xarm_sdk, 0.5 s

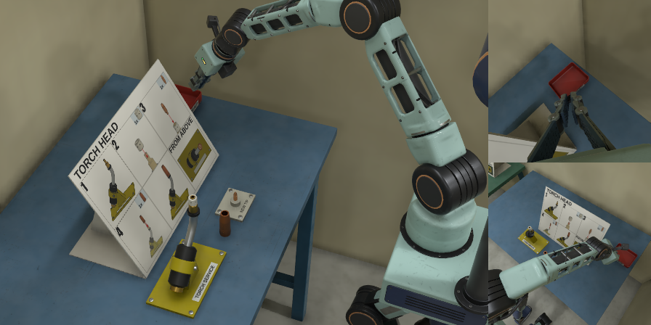R 696 -269 942, 50 -20 -84, -47 -88 -7, 7. Camera -19 1188 2217, 27 -67 -69, -93 -38 0
arm.set_servo_cartesian([696.1, -268.8, 941.9, -175.1, -32.0, -30.9])
arm.set_gripper_position(44)

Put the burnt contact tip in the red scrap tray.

arm.set_servo_cartesian([753.0, -294.9, 904.1, -172.4, -34.5, -34.5])
arm.set_gripper_position(0)
